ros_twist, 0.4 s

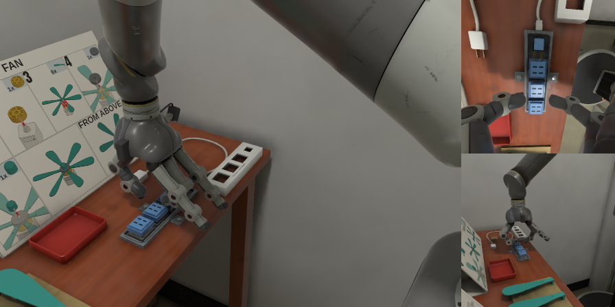R 619 -99 53, -5 -1 -100, -99 -14 5, 37, tips 0 -33 158, 30 125 157, 0 28 160, -30 125 157. Camera 151 319 547, 49 -69 -54, -81 -59 2

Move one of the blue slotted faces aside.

twist: {linear: {x: 0.003, y: 0.001, z: -0.003}, angular: {x: 0.00, y: 0.00, z: 0.00}}
gripper: {position: 0.038}
thumb: {thumb_x: 0.000, thumb_y: -0.002, thumb_z: -0.004}
index: {index_x: 0.000, index_y: 0.000, index_z: 0.000}
middle: {middle_x: 0.000, middle_y: 0.001, middle_z: -0.001}
ring: {ring_x: 0.000, ring_y: -0.002, ring_z: 0.000}
